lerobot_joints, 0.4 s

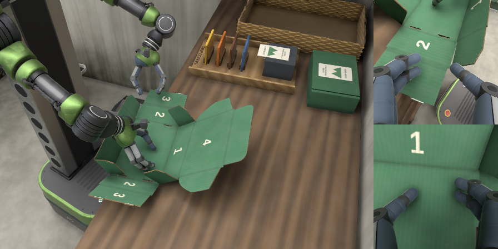R joints 2 -4 74 49 -71 28, 494 -128 843, 56 19 -81, 46 -88 11, 58, tips 0 -38 145, 12 37 146, -12 37 146. L joints 12 -18 84 53 -96 -7, 335 87 870, 47 -62 -62, -81 -58 -4, 46, tips 0 32 145, 12 -31 147, -12 -31 147. Torso joints 813. Base. Camera 933 -602 1687, -36 56 -74, 84 54 0
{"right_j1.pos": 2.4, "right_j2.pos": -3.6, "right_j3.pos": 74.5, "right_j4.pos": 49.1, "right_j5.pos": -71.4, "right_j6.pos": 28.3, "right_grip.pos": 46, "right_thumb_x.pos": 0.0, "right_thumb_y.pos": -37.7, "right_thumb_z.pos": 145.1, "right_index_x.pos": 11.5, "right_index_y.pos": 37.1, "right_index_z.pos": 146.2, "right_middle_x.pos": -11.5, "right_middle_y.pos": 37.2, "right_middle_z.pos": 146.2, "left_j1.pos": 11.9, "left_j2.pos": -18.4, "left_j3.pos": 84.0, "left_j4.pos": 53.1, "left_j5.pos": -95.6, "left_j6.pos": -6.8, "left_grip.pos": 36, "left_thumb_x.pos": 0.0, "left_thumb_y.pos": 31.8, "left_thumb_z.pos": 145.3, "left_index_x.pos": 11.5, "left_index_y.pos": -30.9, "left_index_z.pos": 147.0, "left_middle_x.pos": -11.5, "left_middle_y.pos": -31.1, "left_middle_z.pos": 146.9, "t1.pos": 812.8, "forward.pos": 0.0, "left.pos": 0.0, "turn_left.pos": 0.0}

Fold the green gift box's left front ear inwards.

{"right_j1.pos": 1.0, "right_j2.pos": -3.6, "right_j3.pos": 73.0, "right_j4.pos": 46.3, "right_j5.pos": -68.1, "right_j6.pos": 28.5, "right_grip.pos": 35, "right_thumb_x.pos": 0.0, "right_thumb_y.pos": -24.2, "right_thumb_z.pos": 144.5, "right_index_x.pos": 11.5, "right_index_y.pos": 37.4, "right_index_z.pos": 146.3, "right_middle_x.pos": -11.5, "right_middle_y.pos": 37.1, "right_middle_z.pos": 146.3, "left_j1.pos": 11.8, "left_j2.pos": -18.4, "left_j3.pos": 84.2, "left_j4.pos": 53.1, "left_j5.pos": -95.6, "left_j6.pos": -6.5, "left_grip.pos": 36, "left_thumb_x.pos": 0.0, "left_thumb_y.pos": 32.0, "left_thumb_z.pos": 145.4, "left_index_x.pos": 11.5, "left_index_y.pos": -30.9, "left_index_z.pos": 147.0, "left_middle_x.pos": -11.5, "left_middle_y.pos": -30.7, "left_middle_z.pos": 147.2, "t1.pos": 811.8, "forward.pos": 0.1, "left.pos": -0.3, "turn_left.pos": 0.0}
